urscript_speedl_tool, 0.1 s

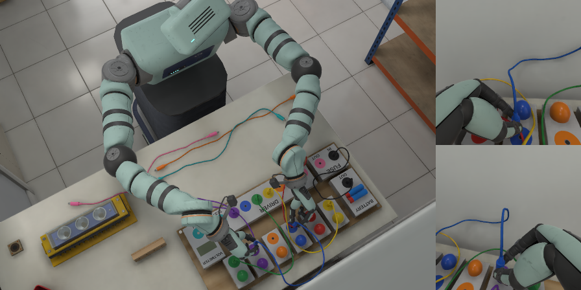R 82 1194 218, 59 78 21, 34 0 -94, 2, tips 13 28 104, 14 48 106, 5 38 55. L 208 1258 292, -29 78 -55, -87 2 50, 1, tips 12 -30 105, 13 -50 106, 5 -37 55. Base. Camera 2180, -1 92 39, 100 1 0

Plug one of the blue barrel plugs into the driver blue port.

speedl(in_tool([0.000, 0.000, 0.000, 0.00, 0.00, 0.00]), a=5) # right
rq_move(255) # right
set_thumb([0.000, 0.000, 0.000]) # right
set_index([0.000, 0.000, 0.000]) # right
set_middle([0.000, 0.000, 0.000]) # right
speedl(in_tool([-0.009, 0.000, 0.014, 0.00, 0.00, 0.00]), a=5) # left
rq_move(255) # left
set_thumb([0.000, 0.000, 0.000]) # left
set_index([0.000, 0.000, 0.000]) # left
set_middle([0.000, 0.000, 0.000]) # left
set_base([0.000, 0.000, 0.00])
